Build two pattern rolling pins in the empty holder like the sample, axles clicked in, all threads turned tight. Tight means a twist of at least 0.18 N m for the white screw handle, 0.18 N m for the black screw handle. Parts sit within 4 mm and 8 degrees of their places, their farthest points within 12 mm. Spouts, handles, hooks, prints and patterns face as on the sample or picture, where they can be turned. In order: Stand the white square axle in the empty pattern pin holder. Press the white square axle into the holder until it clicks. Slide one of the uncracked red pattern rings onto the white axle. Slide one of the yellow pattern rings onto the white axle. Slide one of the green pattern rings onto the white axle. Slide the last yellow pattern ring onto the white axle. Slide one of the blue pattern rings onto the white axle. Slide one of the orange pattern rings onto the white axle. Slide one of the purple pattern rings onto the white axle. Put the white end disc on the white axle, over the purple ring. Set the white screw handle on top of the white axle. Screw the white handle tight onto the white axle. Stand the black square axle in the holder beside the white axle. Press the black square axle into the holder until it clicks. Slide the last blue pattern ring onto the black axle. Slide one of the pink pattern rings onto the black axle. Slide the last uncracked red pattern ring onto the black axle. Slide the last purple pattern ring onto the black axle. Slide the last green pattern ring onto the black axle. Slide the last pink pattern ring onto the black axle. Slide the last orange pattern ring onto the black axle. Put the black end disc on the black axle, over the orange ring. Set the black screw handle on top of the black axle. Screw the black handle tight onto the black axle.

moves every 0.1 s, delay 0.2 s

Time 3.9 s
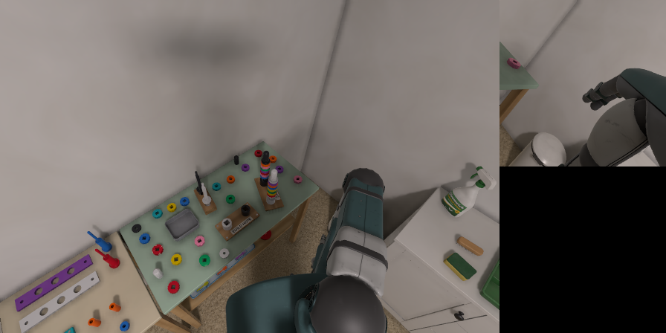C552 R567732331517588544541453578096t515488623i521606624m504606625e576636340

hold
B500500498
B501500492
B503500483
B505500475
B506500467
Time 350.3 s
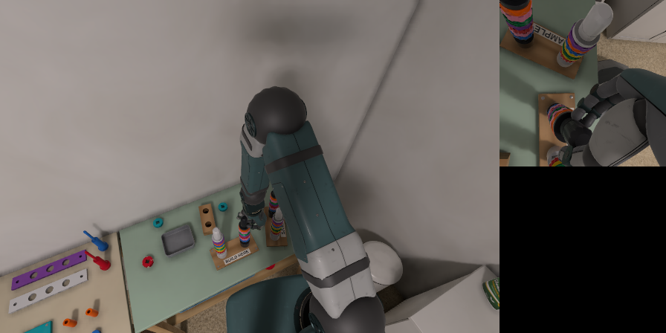C552 R497713353447580529570560461034t515522624i524569625m507572625e511568328

R498500498500524500500t501509498i499500500m500495499
R500500499500508500500t501510498i500499500m500494499
Rt501508499i500499500m500495499
Rt501507499i500499500
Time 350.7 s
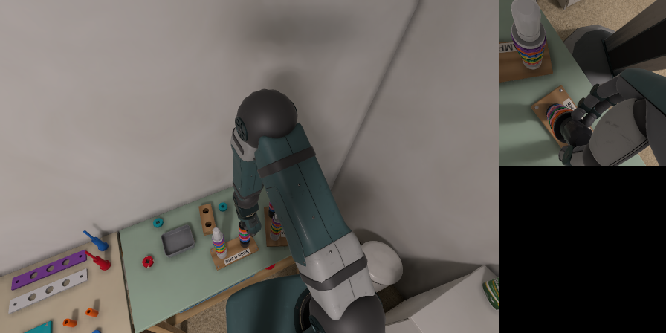C552 R497713353463580546550559437033t515523624i524570625m507572625e508568326

Rt501506499m500496499
Rt500502500m500499500
Rt500499500i500501500m500501500
R500500500t500497500i500504500m500504500
Rt500497500i500505500m500505500
R500500500
hold
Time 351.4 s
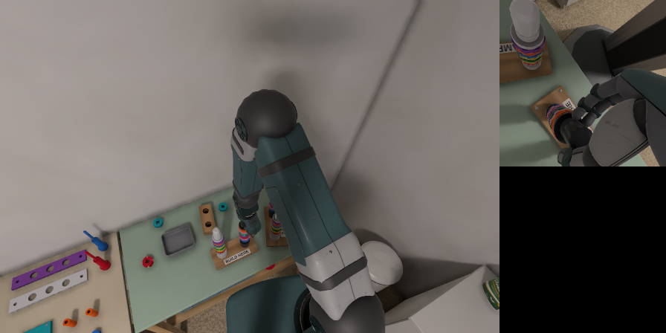C552 R496713352463580546550560437040t515519624i524573625m507575625e508568326

Rt500499500i500502500
R500500500500498500500t500499500
R501500501500488500500t500498500i500502500
R502500502500475500500
R503500504500460500500m500501500
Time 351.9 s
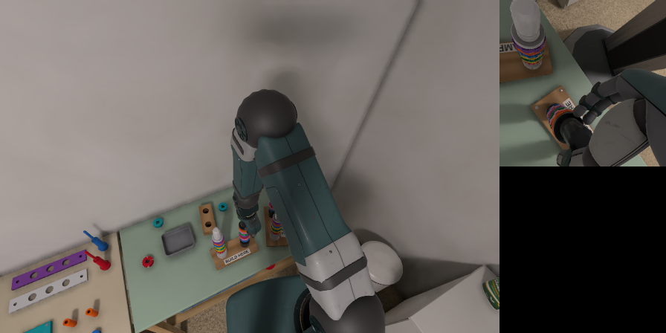C552 R496713352461580545552560439044t515518624i524576625m507577625e509568326

R503500506500448500500
R502500506500443500500
R500500506501441501500
R499500506501441500500
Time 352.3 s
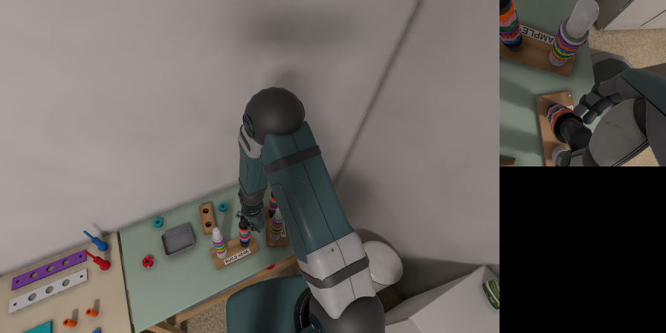C552 R497713353441580512578560483046t515516624i524577625m507577625e513568329

R498500506500441500500
R497500505500441500500
R495500504500442500500
R494499502500442500500
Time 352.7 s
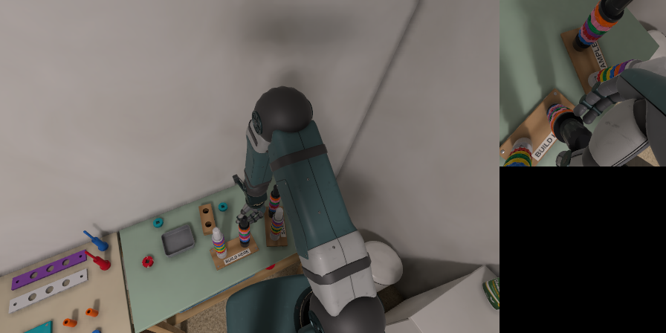C552 R497713354454580461561560551046t515516624i524577625m507578625e515570331

R494500501500441500500
R494500500500441500500
R494500499500442500500
R494500498500442500500
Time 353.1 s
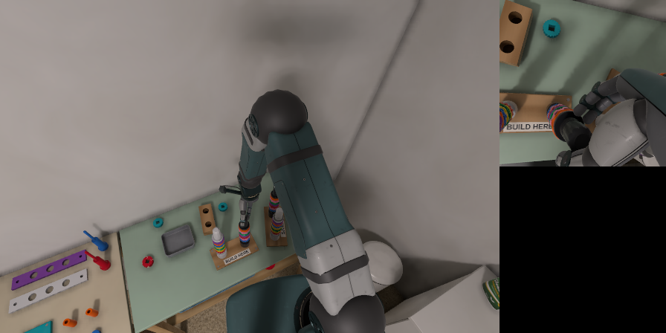C552 R496713354508580440490560579046t515516624i524577625m507578625e512572331

R496500496500442500500
R497500495500442500500
R497500495500442500500
R498499494500441500500
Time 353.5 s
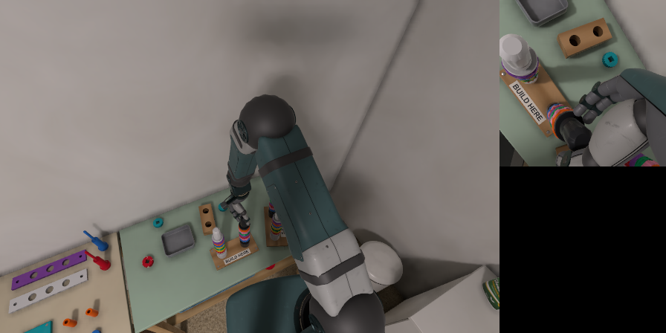C552 R495713354547580463437560550046t515516624i524577625m507578625e507573329

R500499494500441500500
R502500494500442500500
R503500494500442500500
R504500495500442500500
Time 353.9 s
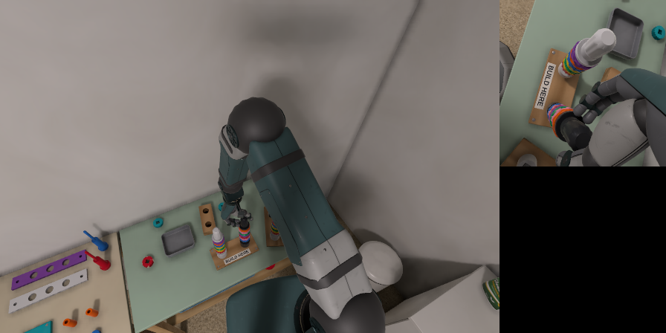C552 R495713353559580514422560483046t515516624i524577625m507578625e503572326

R504500496500442500500
R505500497500442500500
R506500498499443500500
R505500499499454500500
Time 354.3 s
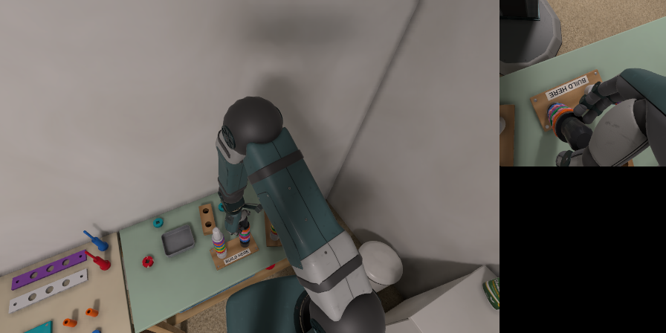C552 R496713352527580554464560429046t515516624i524577625m507578625e503569324

R504500500500467500500t500506500i500495500m500495500
R502500500500482500500t500512500i500489500m500489500
Rt500512500i500489500m500489500
R500500500t501500500i500502500m500502500
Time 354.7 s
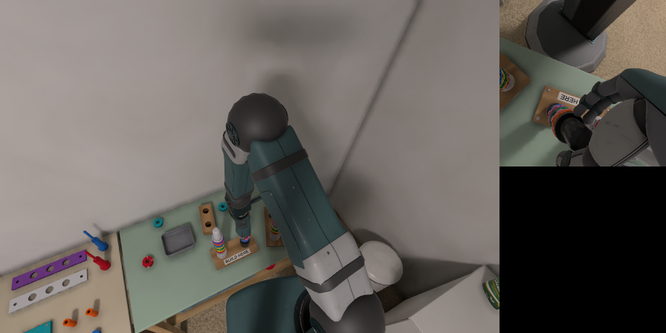C552 R496713352491580559512560421041t515519624i524574625m507575625e505568325

Rt501504499i499504500m500500499
Rt501509497i499502499m499498498
R500500500500502500500t500505499m500499500
R499500499500512500500t500505499i500498500m500496499
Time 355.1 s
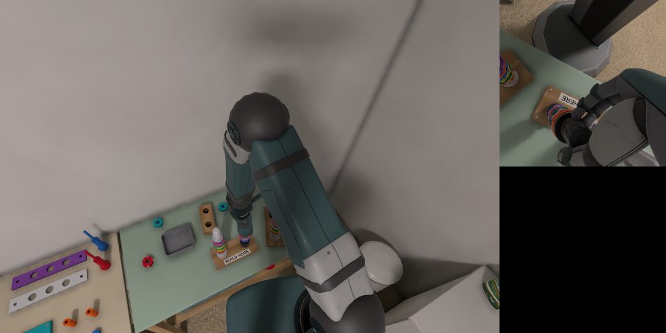C552 R496713352490580559514560421036t515522624i524572625m507573625e505568325

R497500499501525500500i500498500
R495500500501541500500t501506499i500497500
R495500502501553500500t501507499m499495499
R495500503501557500500t501508499i500497500
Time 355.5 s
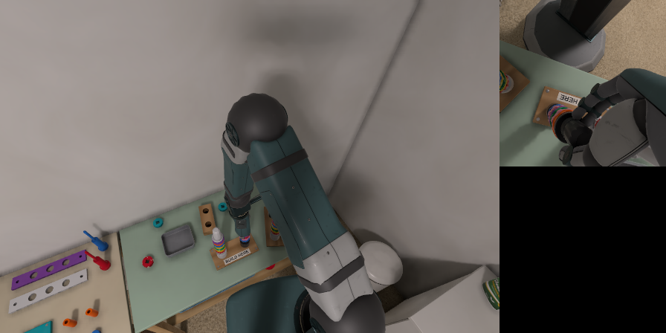C552 R496713352506580560492560420035t515523624i523571625m507573625e504569324

R495500504501558500500t501507499i500498500
R496500505501559500500t501508499
R497501506501559500500t501509498i499497499m500494498
R499501507501558500500
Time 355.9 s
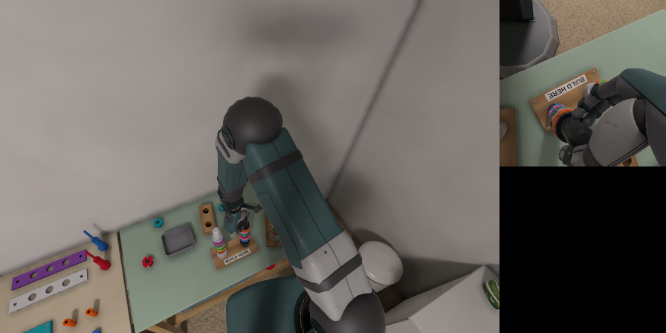C552 R495713353550580534434560455034t515523624i524571625m506573625e503571326

R500500507500558500500m500494499
R501500507500559500500
R503500506500559500500
R504500505500558500500
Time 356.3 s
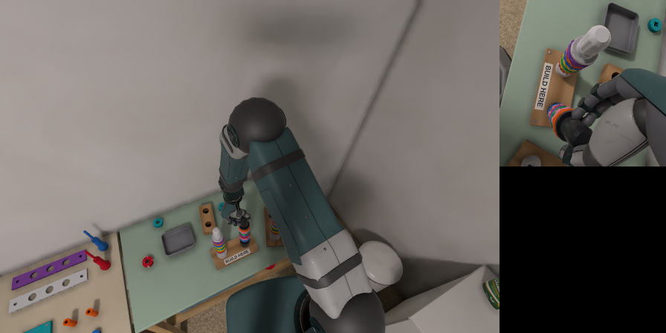C552 R495713353558580483424560522034t515523624i523570625m506573625e506573329

R505500505500558500500
R506500503500558500500
R507500502500558500500
R507500501499559500500
